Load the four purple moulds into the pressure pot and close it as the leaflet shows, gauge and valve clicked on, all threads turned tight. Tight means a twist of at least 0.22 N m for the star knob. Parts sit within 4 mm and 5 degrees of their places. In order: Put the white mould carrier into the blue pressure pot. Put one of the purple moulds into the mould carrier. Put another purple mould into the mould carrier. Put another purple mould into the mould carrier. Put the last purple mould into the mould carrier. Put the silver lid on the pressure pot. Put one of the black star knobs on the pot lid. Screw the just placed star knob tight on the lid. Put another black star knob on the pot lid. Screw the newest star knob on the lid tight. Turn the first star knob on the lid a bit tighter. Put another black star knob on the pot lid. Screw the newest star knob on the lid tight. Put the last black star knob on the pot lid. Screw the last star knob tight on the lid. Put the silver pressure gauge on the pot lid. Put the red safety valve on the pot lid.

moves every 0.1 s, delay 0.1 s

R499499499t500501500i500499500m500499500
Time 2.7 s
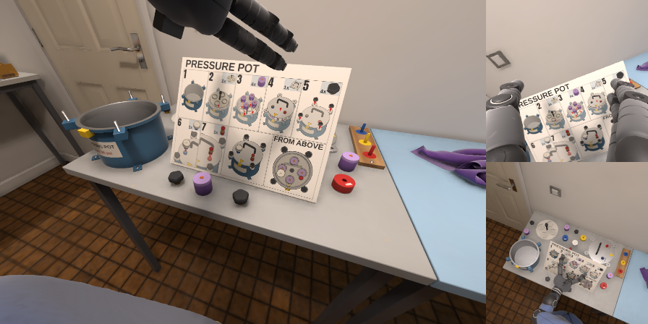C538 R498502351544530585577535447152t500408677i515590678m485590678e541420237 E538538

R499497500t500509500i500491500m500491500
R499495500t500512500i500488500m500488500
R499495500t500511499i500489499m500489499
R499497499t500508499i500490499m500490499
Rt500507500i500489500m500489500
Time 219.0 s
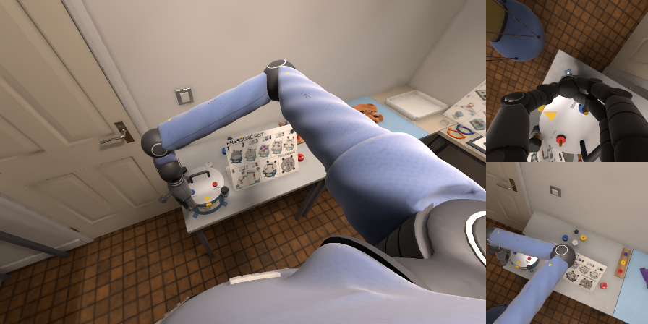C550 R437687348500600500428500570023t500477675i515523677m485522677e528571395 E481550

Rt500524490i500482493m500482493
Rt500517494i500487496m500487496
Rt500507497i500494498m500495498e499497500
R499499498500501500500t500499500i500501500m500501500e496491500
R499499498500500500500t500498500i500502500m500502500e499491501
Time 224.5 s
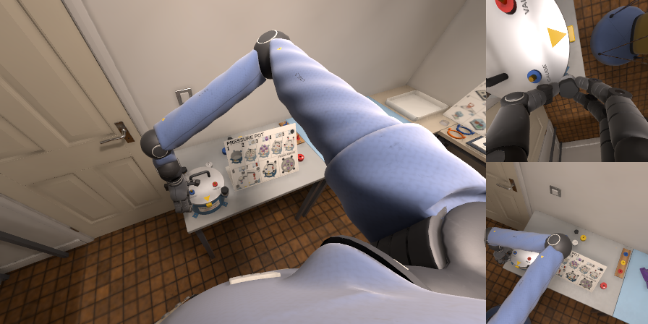C550 R436687349500600500496500400023t500477676i515523677m485522677e522554395 E481550

R501499497500547500500
R501499497500548500500e505508501
R501499497500549500500
R501499497500549500500
R500499496499549500500e508516501
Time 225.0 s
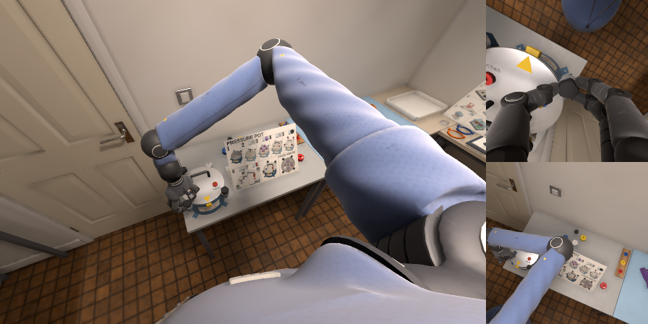C550 R437687349500600500420500440023t500477676i515523677m485522677e524559395 E481550

R500499496500549500500e507514501
R500499496500549500500e505514500
R499499497500549500500e506515500
R499499497500549500500t500524490i500482494m500483494
R499499497500550500500e506514500
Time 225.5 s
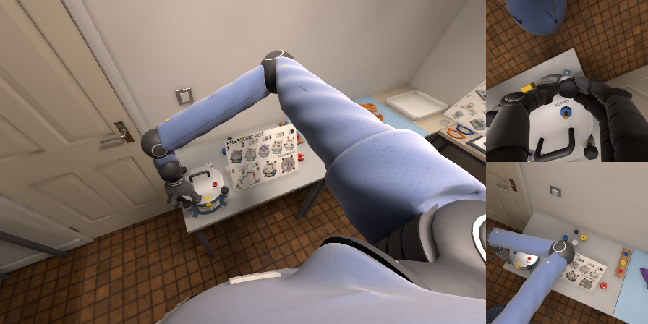C550 R437687348500600500401500517023t500477676i515523677m485522677e526564395 E481550

R499499497500549500500
R498499497500536500500
R498499498500517500500
Rt500523490m500483494
R499499498500500500500
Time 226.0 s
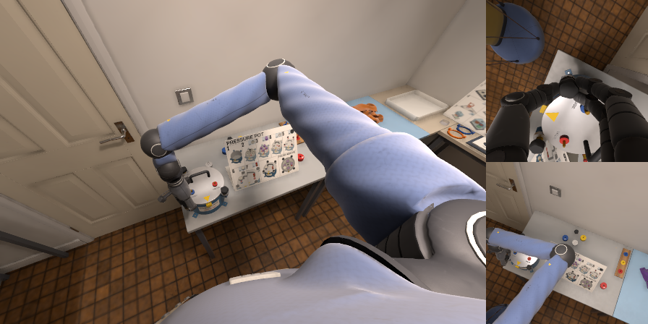C550 R437687348500600500429500570023t500477676i515523677m485522677e527570395 E481550

Rt500521491i500483494m500484494
R499499498500500500500t500510497i500492498m500492498e499496500
R499499498500501500500t500499500i500500501m500500501e498489501
R499499498500500500500t500498500i500501500m500501500e497486501
R499499498500498500500t500498500i500503500m500503500e498488501
R499499498500496500500t500497499i500504499m500504499e497491500
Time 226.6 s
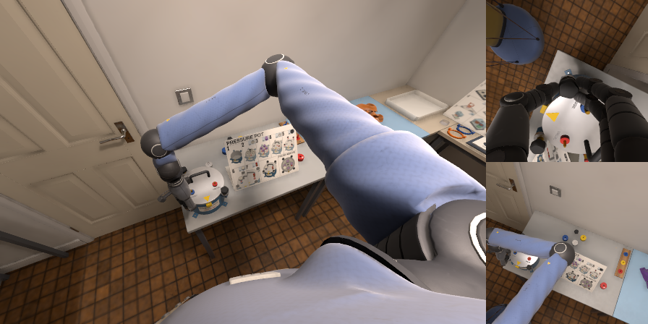C550 R437687348500600500429500570028t500475676i515525678m485524678e526565395 E481550

R499499499500494500500t500493500i500507500m500507500
R500499499500482500500t500493500m500508500
R500499499500465500500t500495501m500505500
R500499500500455500500t500497501m500502500e497487500
R499499500500452500500
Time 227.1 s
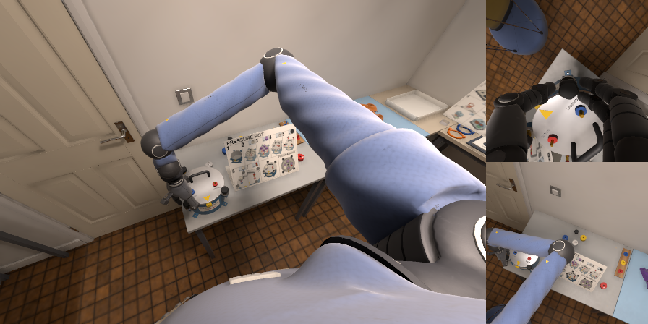C550 R437687348500600500408500539043t500467676i515532678m485532678e525560395 E481550

R499498500501451500500e496484500
R500499499501451500500
R499498499500451500500
R499499499500452499500
R499499500500454500500e498494500
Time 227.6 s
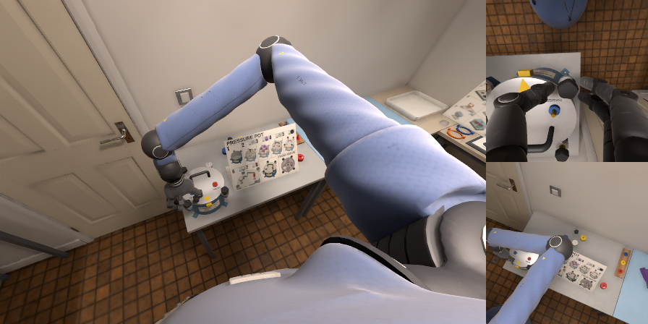C550 R437687348500600500408500461044t500466677i515532678m485532678e522555395 E481550

R499499500500454500500
R500499499501452500500
R499498499501450500500e493484498
R498499498500449500500
R498499499500449500500e492484497
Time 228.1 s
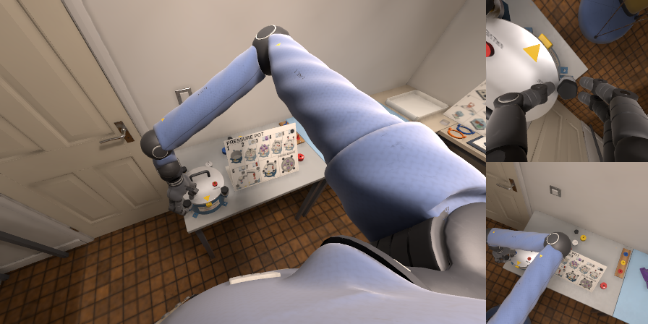C550 R436686348500600500471500404044t500466677i515532678m485532678e519548394 E481550

R498499499500449500500
R499498499500449500500e490481496
R499499498500449500500
R499498499501449500500
R499500498500449500500e490484495
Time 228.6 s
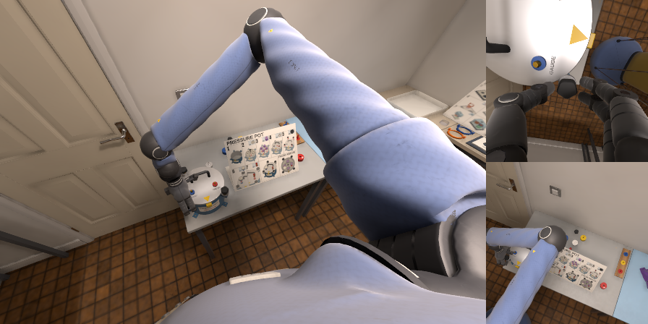C550 R436687348500600500568500426044t500466677i515532678m485532678e512538392 E481550

R499498498500449500500
R499498498500449500500
R499498498500449501500e491483494
R500499498500449500500
R500499498500449500500
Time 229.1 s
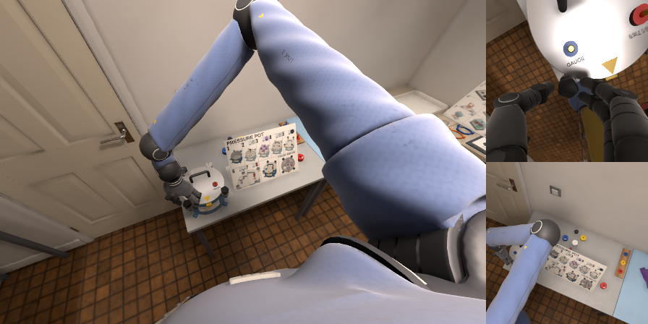C550 R436687348500600500599500511044t500466677i515532678m485532678e506527388 E481550

R500499497500449500500t500503500i500498500m500498500e488483492
R500499498500449500500t500511500i500489500m500490500
R500498498500450500500t500512500i500488500m500489500e488482491
R500499498500463500500t500503500i500498500m500498500
R500499499500483500500t500508497i500493498m500495499e503502502
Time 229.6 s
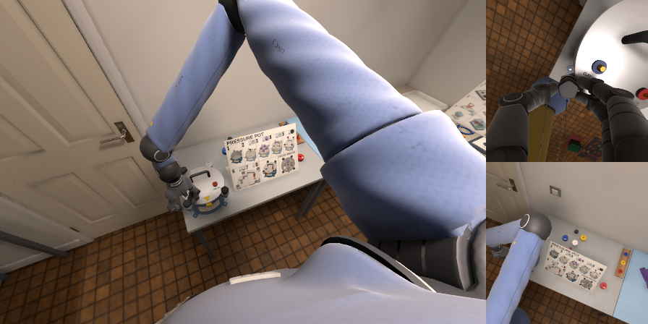C550 R436687348500600500552500585028t500475677i515526679m485524678e499518383 E481550

R499499499500497500500t500519492i500484494m500487495e511512508
R499499499500503500500t500529486i500476490m500478491e512514509
R499499499500516500500t500527487i500477491m500479492e511516508
R499498499500534500500t500526489m500481494
R499498499500546500500t500521492i500482494m500485495
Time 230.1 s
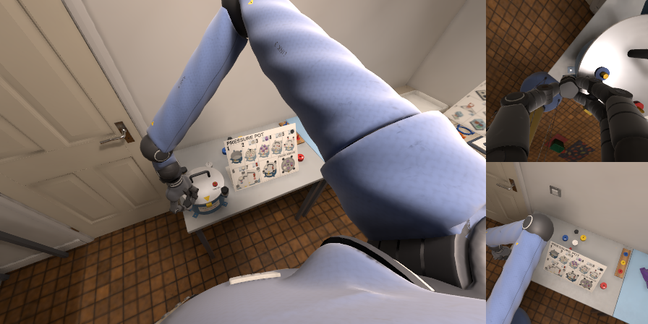C550 R436687348500600500559500581024t500477675i515524677m485523677e504525387 E481550

R499498500500550500500t500523490i500480493m500482494e515519509
R499498500500550500500t500528487i500476491m500479492
R500498499500550500500
R500498499500550500500i500477491e512518506
R500498499500550500500
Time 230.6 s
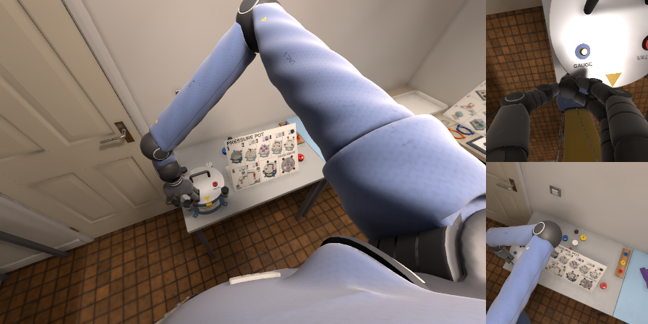C550 R436687348500600500600500504023t500477676i515523677m485522677e512535391 E481550

R500498499500550499500
R501498499500550499500e511519505
R501499499500550500500
R501498499500550500500e511518504
R501498498500550500500
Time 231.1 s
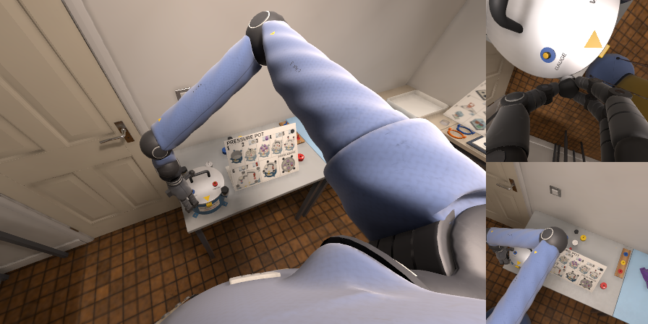C550 R436687348500600500571500429023t500477676i515523677m485522677e517543393 E481550

R501499498500550499500
R501498498500550499500
R501498497500550500500e507515502
R501499497500550500500
R501499497500548500500e504506501
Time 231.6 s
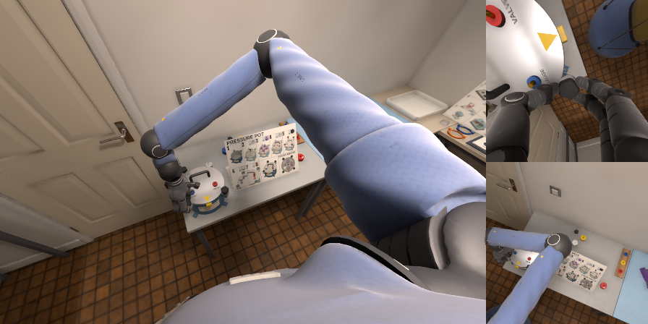C550 R436687349500600500486500401023t500477676i515523677m485522677e521552395 E481550

R501498497500545500500
R500498496500545500500e505509501
R500498496499547500500e506511501
R500499496499549500500e506512501
R500498496499550500500
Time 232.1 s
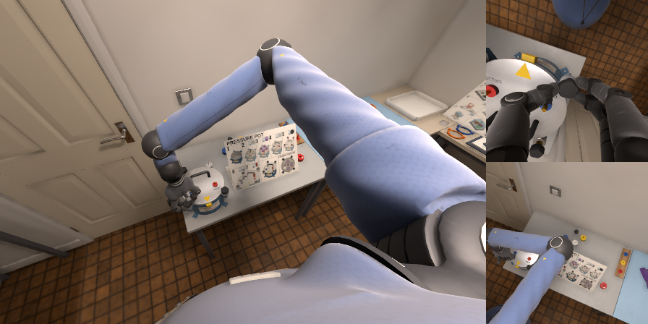C550 R437687348500600500411500454023t500477676i515523677m485522677e524558395 E481550

R500498496500548500500
R499499497500542500500e502506500
R499498497500535500500e500500500
R499498497500529500500
R499498497500523500500
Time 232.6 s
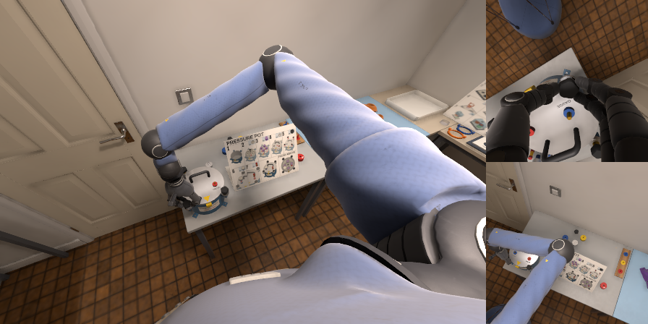C550 R437687348500600500404500528024t500477676i515523677m485523677e525562395 E481550

R499498498500513500500
hold
hold
hold
Rt500525489i500479493m500481493
Rt500512496i500490497m500491497
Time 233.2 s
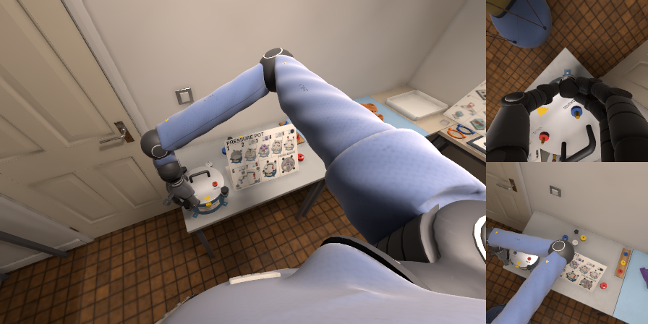C550 R437687348500600500409500542026t500476676i515524678m485524677e525563395 E481550

Rt500499500i500501500m500501500
Rt500498500i500501500m500501500
Rt500497500i500503500m500502500
Rt500497500i500503500m500503500
Rt500493500i500507500m500507500
Rm500507500
hold
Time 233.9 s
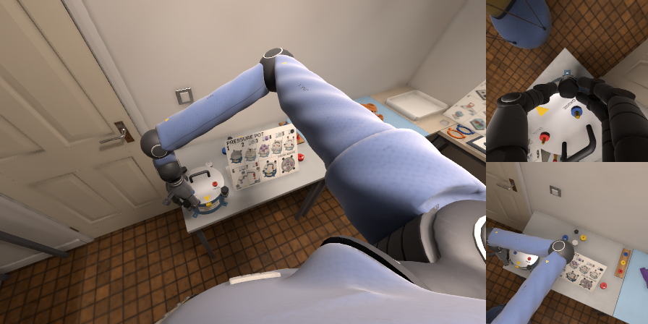C550 R437687348500600500410500543038t500469676i515530678m485529678e525563395 E481550

hold
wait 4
R499498498
R499492500e502492501
R499484502e500480501
R500475511500499501500e504461503
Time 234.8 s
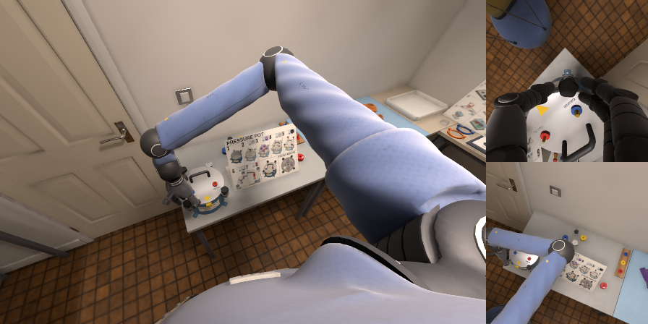C550 R437685348500600500410500543044t500467676i515533678m485533678e525562395 E481550

R501470521501499502500e514461503
R503469535504498504500e526468504
R505473545507495506500e533477504
R505478552511492508500e539480504
R506484554515490509500e540489503
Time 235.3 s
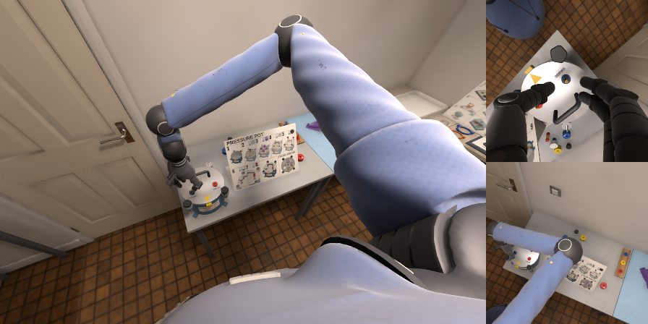C550 R438671368491599510407488535044t500467676i515533678m485533678e538543397 E481550

R506488555517488508500e544502503
R507490556519487507500e543505502
R508493557520488505500e537505501
R508496557519488503500e532503500
R509498557516488500500e530502499
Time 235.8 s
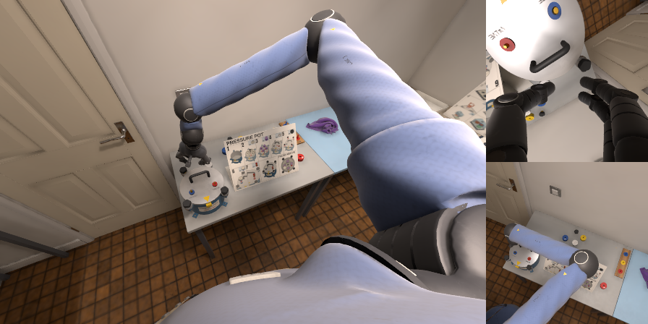C550 R441667396477591534405472510044t500467676i515533678m485533678e554542398 E481550

R511501556513488497500e524501499
R511503557511488495500e519501499
R513506557510488493500e514500499
R515508556508488492500e513502499
R517511554507488492500e513505499
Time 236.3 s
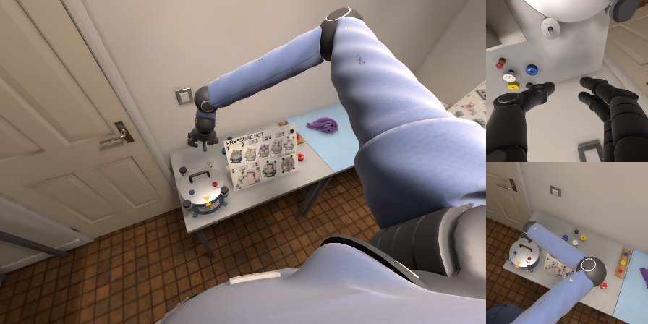C550 R447668427475586546403481484044t500467676i515533678m485533678e564541397 E481550

R519514553505488492500e508505500
R520516553502488490500e501504500
R521518552497487489500e494504501
R521520551493487488500e489508501
R524521550490487488500e484515502
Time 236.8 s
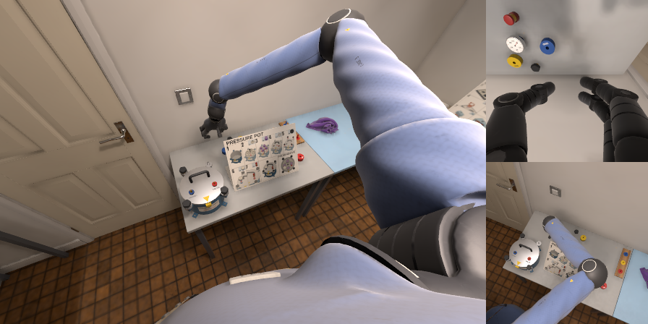C550 R459679458482590539409499459044t500467676i515533678m485533678e564542397 E481550

R524523548489487489500e479527503
R525525545488488491500e475535503
R525528540488490493500
R523530536490493495500
R521530532494495496500
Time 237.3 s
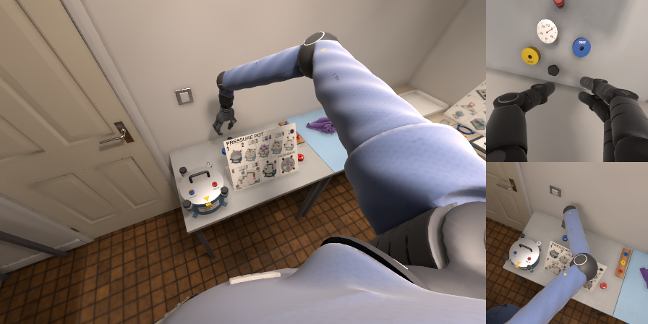C550 R472692479489598517418501442044t500467676i515533678m485533678e555554398 E481550

R517531524496497497500
R510526514
R504518506
R501508501
hold
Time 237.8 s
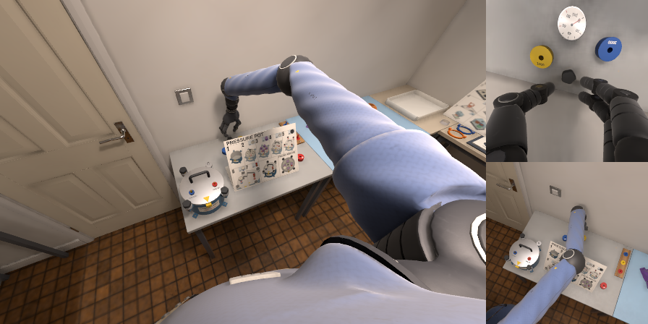C550 R478707488492599510421500439044t500467676i515533678m485533678e540568396 E481550

hold
hold
R499506498500501500500
R498515498500502500500
R497525499500504500500
